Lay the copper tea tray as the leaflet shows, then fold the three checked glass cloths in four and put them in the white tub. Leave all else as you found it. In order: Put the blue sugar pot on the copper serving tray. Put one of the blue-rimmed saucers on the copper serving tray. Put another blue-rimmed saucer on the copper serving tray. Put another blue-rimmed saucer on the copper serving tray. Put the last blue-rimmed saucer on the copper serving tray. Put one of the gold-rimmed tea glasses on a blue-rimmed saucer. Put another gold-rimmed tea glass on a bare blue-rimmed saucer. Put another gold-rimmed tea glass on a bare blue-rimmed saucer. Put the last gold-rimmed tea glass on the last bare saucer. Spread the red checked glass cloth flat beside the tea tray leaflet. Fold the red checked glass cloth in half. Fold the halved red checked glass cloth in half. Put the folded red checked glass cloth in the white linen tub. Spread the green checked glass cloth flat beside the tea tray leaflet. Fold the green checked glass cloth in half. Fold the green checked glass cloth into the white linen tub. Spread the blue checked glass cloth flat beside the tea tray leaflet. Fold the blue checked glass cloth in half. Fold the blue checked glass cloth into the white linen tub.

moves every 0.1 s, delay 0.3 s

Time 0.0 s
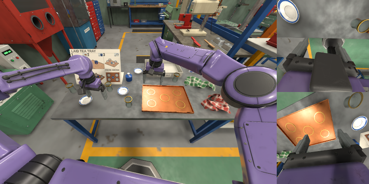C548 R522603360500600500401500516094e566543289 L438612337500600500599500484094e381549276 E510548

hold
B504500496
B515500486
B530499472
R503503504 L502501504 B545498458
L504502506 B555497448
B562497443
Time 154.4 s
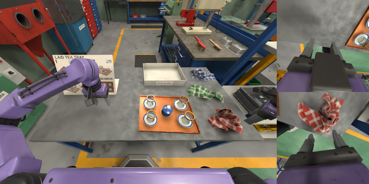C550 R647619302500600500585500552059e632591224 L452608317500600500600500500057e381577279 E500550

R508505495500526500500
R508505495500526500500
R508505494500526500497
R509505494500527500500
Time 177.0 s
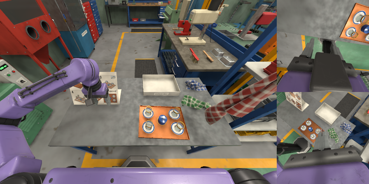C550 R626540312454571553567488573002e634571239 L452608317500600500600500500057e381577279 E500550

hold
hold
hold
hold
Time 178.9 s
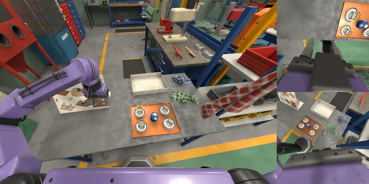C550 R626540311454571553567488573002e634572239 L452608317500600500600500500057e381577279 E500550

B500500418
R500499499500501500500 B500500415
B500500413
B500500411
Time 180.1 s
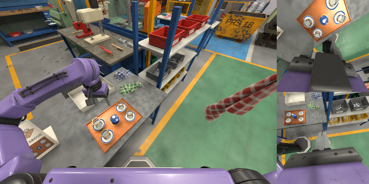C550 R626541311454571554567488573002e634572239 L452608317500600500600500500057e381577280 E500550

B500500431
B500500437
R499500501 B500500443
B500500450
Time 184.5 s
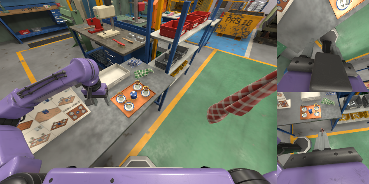C550 R625541312454571553567488574002e633571243 L452608317500600500600500501057e379576275 E500550

B500500588
B500500586
B500500583
B500500579
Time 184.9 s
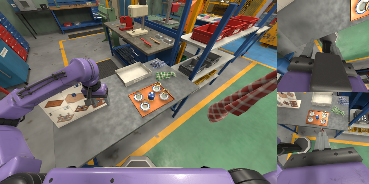C550 R625540312454571553567488574002e634571239 L452608316500600500600500501057e381576279 E500550

B500500574
R500500499 B500500569
B500500563
B500500557
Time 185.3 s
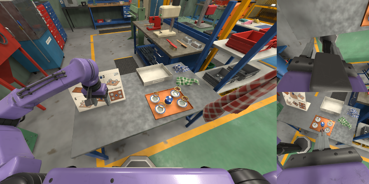C550 R625540312454571553567488574002e634571239 L452608316500600500600500501057e381576279 E500550

L501500500 B500500550
R501500499 B500500543
R501500498 B500500535
B500500527
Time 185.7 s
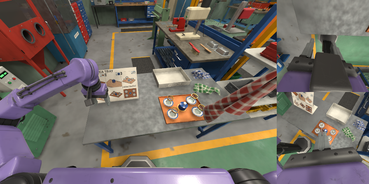C550 R625540312454571553567488573002e634571239 L452608316500600500600500501057e381576279 E500550

B500500518
B500500510
R501500499 L501500500
hold
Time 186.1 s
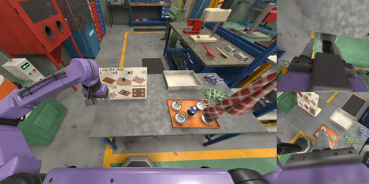C550 R626540312454571553567488573002e634571239 L452608317500600500600500501057e381577279 E500550

hold
hold
hold
hold
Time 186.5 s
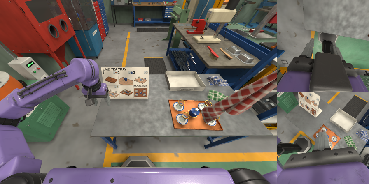C550 R626541312454571553567488573002e634572239 L452608317500600500600500501057e381577279 E500550

hold
hold
hold
hold
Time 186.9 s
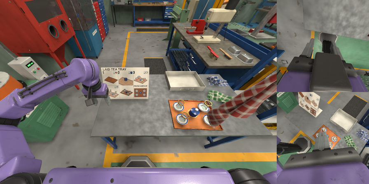C550 R626541312454571553567488573002e634572239 L452608317500600500600500501057e381577279 E500550

hold
hold
hold
hold
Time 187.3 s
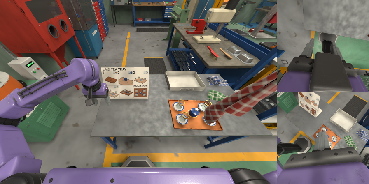C550 R626541312454571553567488573002e634572239 L452608317500600500600500501057e381577279 E500550

hold
hold
hold
hold
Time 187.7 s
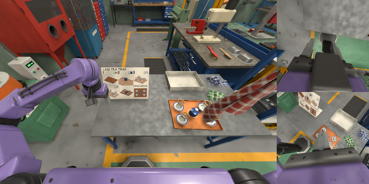C550 R626541312454571553567488573002e634572239 L452608317500600500600500501057e381577279 E500550

hold
hold
hold
hold
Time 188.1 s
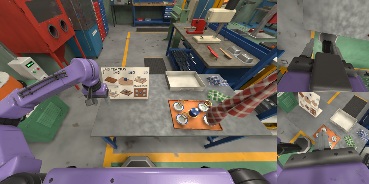C550 R626541312454571553567488573002e634572239 L452608317500600500600500501057e381577279 E500550

hold
hold
hold
hold
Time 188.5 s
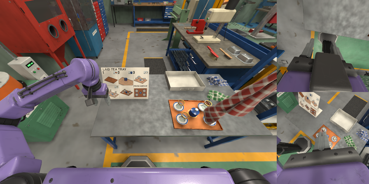C550 R626541312454571553567488573002e634572239 L452608317500600500600500501057e381577279 E500550

hold
hold
hold
hold
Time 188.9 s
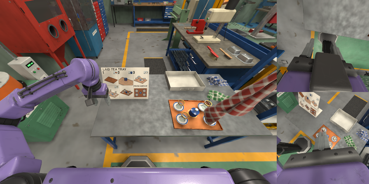C550 R626541312454571553567488573002e634572239 L452608317500600500600500501057e381577279 E500550

hold
hold
hold
hold
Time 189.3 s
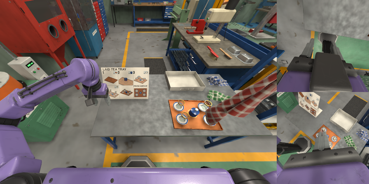C550 R626541312454571553567488573002e634572239 L452608317500600500600500501057e381577279 E500550

hold
hold
hold
R496500500 L500501500501501499500
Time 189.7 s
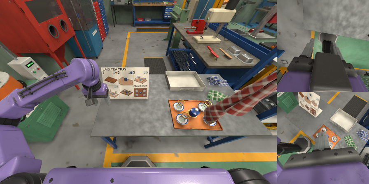C550 R626541312454571553567488573002e634572239 L452608317500600500600500501057e381577279 E500550

R492500499500499500500 L500501501502503499500
R486500499500498500500 L501503503503505498500
R479499499500497500500 L502504504505508497500
R471499499500496500500 L503506506506511495500
